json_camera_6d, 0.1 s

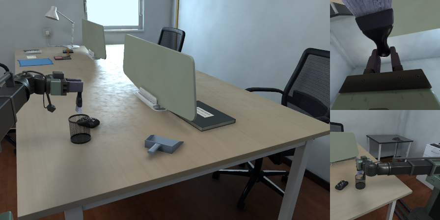R -331 -94 1036, 88 -2 48, -46 -35 82, 27. Base. Camera 1295, 4 -93 -37
{"arm": {"position": [-0.331, -0.094, 1.036], "rotation": [-0.157, 0.935, 0.317, -0.457, -0.354, 0.816], "gripper": 0.027}, "base": [0.000, 0.000, 0.000]}

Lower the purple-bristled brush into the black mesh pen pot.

{"arm": {"position": [-0.332, -0.067, 1.046], "rotation": [-0.162, 0.935, 0.314, -0.457, -0.354, 0.816], "gripper": 0.022}, "base": [0.000, 0.000, 0.000]}
